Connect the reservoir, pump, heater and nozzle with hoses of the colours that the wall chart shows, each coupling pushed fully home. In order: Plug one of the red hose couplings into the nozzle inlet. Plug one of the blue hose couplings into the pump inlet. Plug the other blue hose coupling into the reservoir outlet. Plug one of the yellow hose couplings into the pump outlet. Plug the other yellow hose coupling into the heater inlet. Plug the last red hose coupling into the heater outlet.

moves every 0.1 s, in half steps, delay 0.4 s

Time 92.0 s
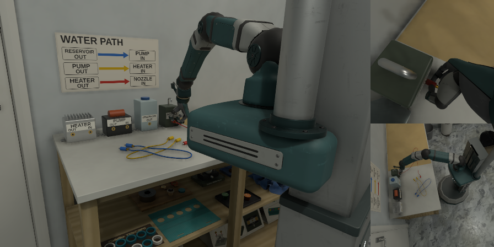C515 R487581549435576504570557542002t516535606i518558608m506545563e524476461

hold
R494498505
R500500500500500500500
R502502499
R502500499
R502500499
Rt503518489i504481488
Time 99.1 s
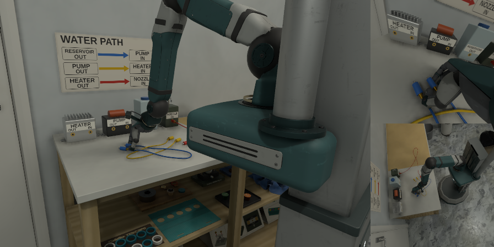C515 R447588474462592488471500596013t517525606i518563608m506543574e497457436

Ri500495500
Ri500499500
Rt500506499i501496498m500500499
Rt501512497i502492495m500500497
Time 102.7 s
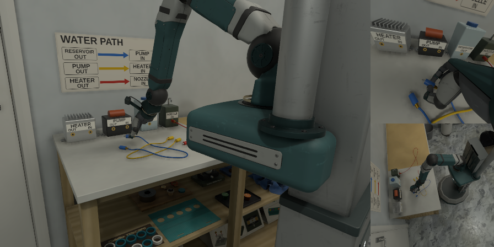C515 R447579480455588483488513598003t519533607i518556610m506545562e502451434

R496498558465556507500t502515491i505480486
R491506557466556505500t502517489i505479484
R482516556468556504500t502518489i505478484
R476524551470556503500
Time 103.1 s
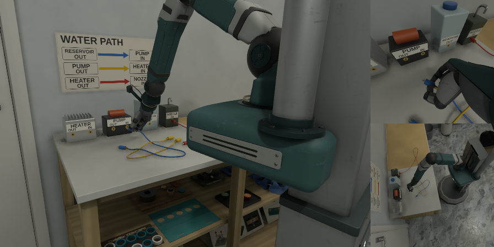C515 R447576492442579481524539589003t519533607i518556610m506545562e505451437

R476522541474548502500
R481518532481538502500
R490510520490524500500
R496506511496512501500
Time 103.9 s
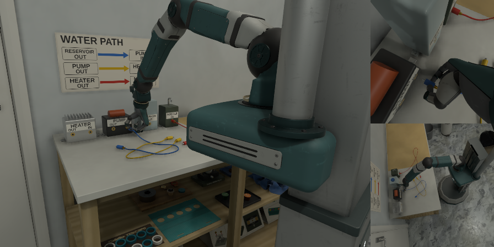C515 R440581510430572496565565540002t519533607i518556610m506545562e501467445

hold
Rm500500501
hold
hold
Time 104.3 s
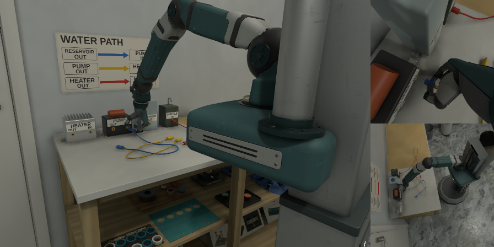C515 R440581510430571497565565539003t519533607i518556610m506545562e500467445

R497498502
R492498506
R490500507
R492500509
R494500509
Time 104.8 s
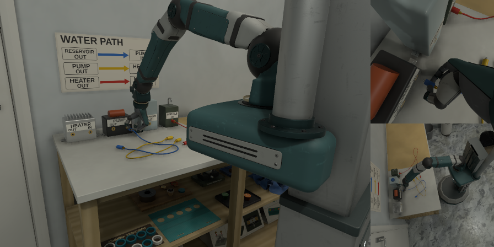C515 R440581510430571497565565539003t518533607i518556610m506545562e500467445

R496498508
R496498508
R493498508
R494496509
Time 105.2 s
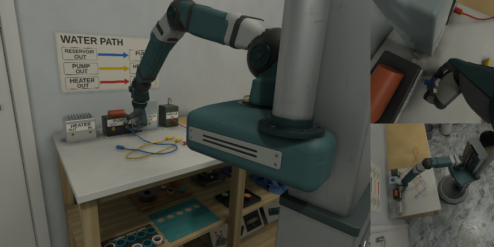C515 R438581512430571497565565539003t518533607i518556610m506545562e500469446

R496496508
Rt501509495i503485490
Rt502511494i504483489
R495498504t502513492i504481487
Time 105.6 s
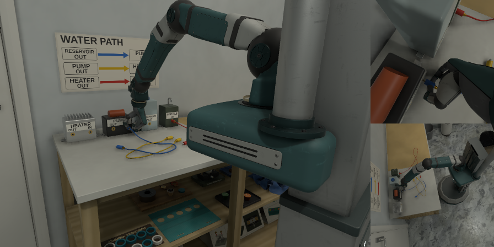C515 R437581513430571497565565539003t518533607i518556610m506545562e500470446

R495498504t502515491i504480485
Rt502517490i505479484
R494500505t502518489i505478483
R490502507
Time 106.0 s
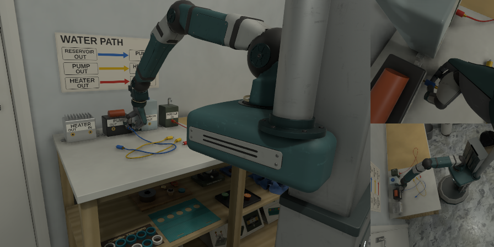C515 R437580514430571497565565539003t518533607i518556610m506545562e500471446

R488502511
R485500514
R485498517
R485496517
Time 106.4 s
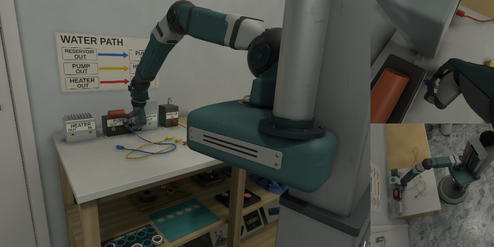C515 R437580514430571497565565539002t517533606i518556609m506545562e500471446

R485498514
hold
hold
hold
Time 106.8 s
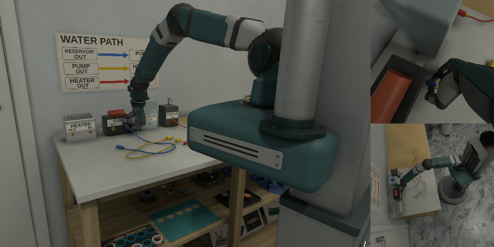C515 R436581515430571497565565538002t516534606i518556609m506545562e499473447

R494498505
R500500500500500500500
R502502499
R502500499
hold
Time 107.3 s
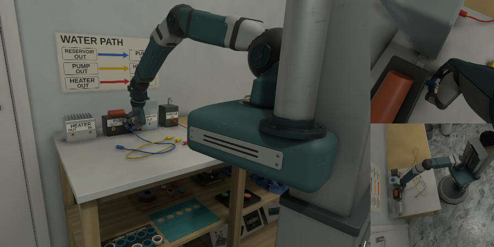C515 R436581516430571497565565538002t516534606i518556609m506545562e499474447

Rt502516490i504480486
Rt502512493i504483490m500500499
Rt501508495i502487493
Rt501507495
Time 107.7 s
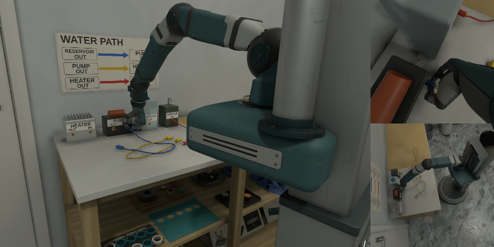C515 R436581515430571497565565538002t517533607i519556609m506545562e499473447

Rt500504497i501492496
R497500502t500501500i499498499m500500501
Rt499498500i498501499
Rt500495500i499503499
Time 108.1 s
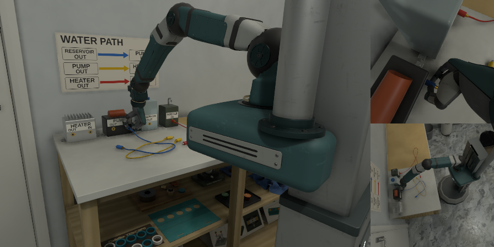C515 R436581515430571497565565538003t517533607i520556610m506545562e499473447

R504496502t500491499i499511498m500499502
R514484499500502500500t500489501i498512497m500498506
R524474495t500495500i498509498m500498507
R526470488500502500500t500501500i499502499m500499507
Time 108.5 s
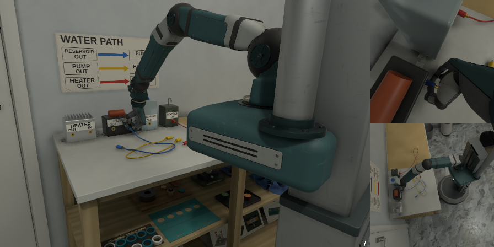C515 R436581515430571497565565538005t517532607i519558610m506545562e499473447

R523474485m500500506
R518478484i500498500
R513484487m500500503
R507492492
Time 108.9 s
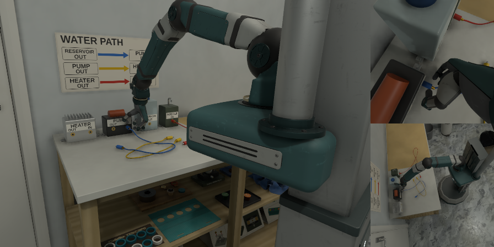C515 R439577515430571498566565538019t517523607i517570607m506543569e501469446

R503496498
hold
hold
hold
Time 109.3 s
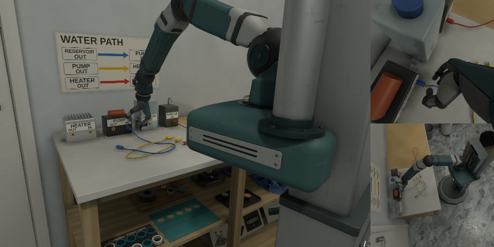C515 R443573512430571498566565538015t517526607i517568607m506543574e503462444

R511486484508488501500t500495500i499505500
R522472466517472502500
R526470442530454503500
R520484427537444502500
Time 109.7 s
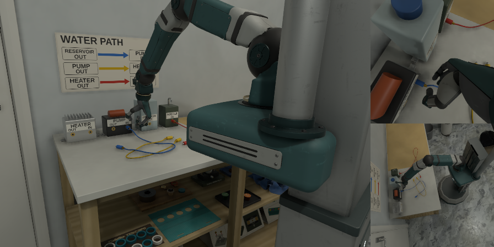C515 R443573512430571498566565537015t517526607i517568607m506543574e503462444

R509504416540438500500
R498520411540438497500
R491530409542438496500
R488534408544440494500
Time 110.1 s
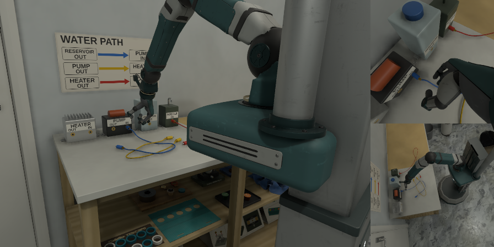C515 R447568503430571492553559561022t517521606i517573607m506543574e506453440

R487534407545440496500
R486532410545444496500
R487526424538454496500
R489520443529466498500
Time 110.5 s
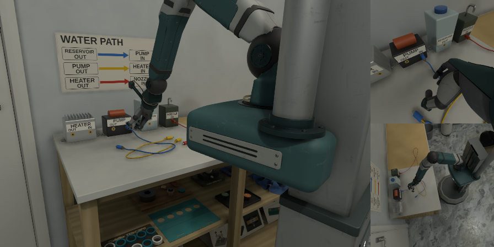C515 R447572485437576485520535592022t517521607i517573607m506543574e506447434

R492512466517480499500
R495506481509490498500
R496502491503496500500
hold
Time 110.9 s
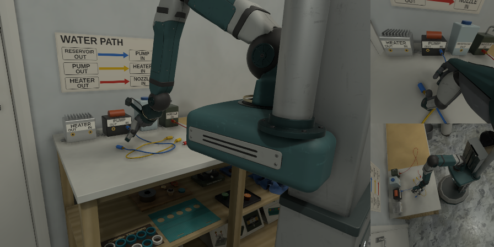C515 R445579469445583487486506599022t517521607i517573607m506543574e500450432

hold
hold
hold
R490504507
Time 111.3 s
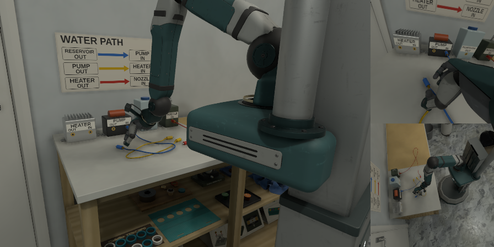C515 R445580466447584488479500598022t517521607i517573607m506543574e497452431

R480510513
R472514516500498500500
R475516514
R483522511
R490528507
R497528502
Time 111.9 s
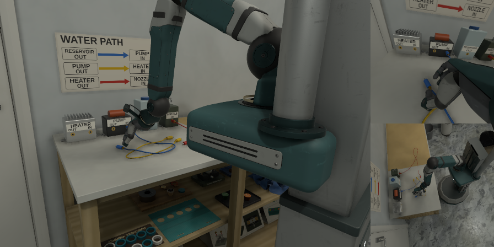C515 R443581467446584488479500598022t517521607i517573607m506543574e496453431

R500520500
R500512500
hold
R501504502
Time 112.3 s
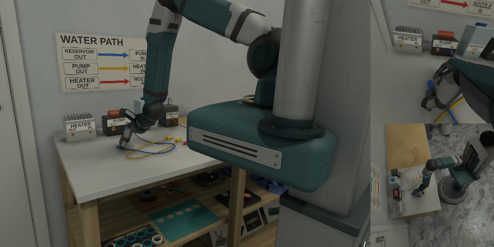C515 R439585469447584488478500597022t517521607i517573607m506543574e494458433

hold
hold
Rt500505500i501496500
hold
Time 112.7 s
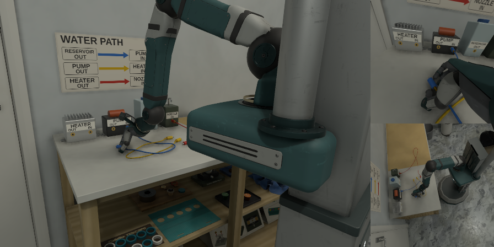C515 R438588469447584488478500597022t517521606i517573607m506543574e493461433

Ri501496500
Ri500496500
Ri500496500
Rt499502500i500496500
Rt499503500i500496500
Rt499504500i500496501
Ri501496501
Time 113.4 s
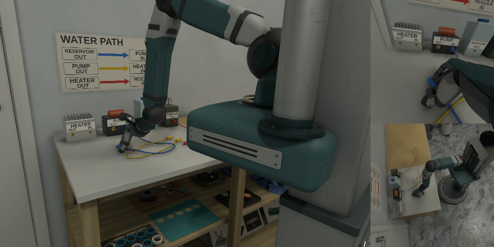C515 R439588469447584488478500598016t518525606i518568607m506543574e493461434

Rt500504500i501496500
Rt500502500i501495500
Ri500498499
Rt500506497i501494496m500500498
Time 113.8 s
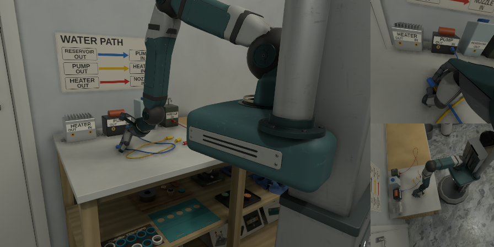C515 R438588469447584488478500598011t518527606i518564607m506543574e493461434

Rt501511495i502490494m500500497
Rt501512494i502490494m500500497
Rt501509497i501492497m500500497
Rt500504499i500495499m500500497
